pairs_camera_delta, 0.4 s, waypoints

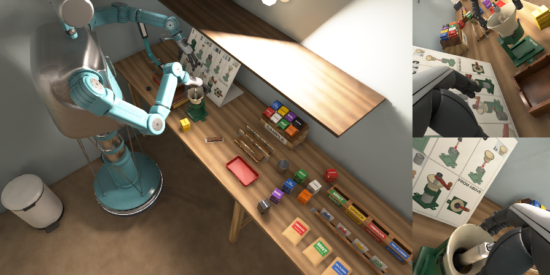R -56 -227 1547, 0 59 80, 97 -19 13, 83, tips 15 -3 124, 24 97 125, 7 94 125. L -111 -431 1700, 1 59 81, -77 -51 38, 96, tips 15 12 123, 21 -106 124, 4 -106 125. Base. Camera 2069, -1 -59 -81

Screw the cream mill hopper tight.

R: position x=+0 y=-1 z=-2 rotation rx=+0.1 ry=+3.8 rz=+3.5 grip=-15 thumb thumb_x=+1 thumb_y=+19 thumb_z=+1 index index_x=-1 index_y=-9 index_z=+1 middle middle_x=-1 middle_y=-10 middle_z=+0 | L: position x=+0 y=+0 z=+0 | base forward=+0 left=+0 turn_left=+0.0
